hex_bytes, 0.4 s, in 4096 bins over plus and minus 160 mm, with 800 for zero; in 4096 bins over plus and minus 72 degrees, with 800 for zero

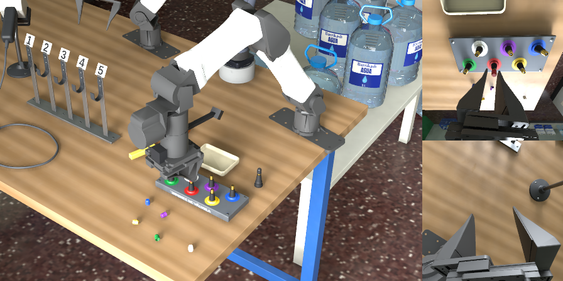R -320 904 1752, -21 84 -50, -97 -25 -1, 75. L -39 967 1174, -1 100 1, 65 2 -76, 20. Camera 1887, 0 60 80, 100 -1 0

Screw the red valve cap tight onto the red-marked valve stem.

8008008008008008000007E680E84B7F98162A3BB7
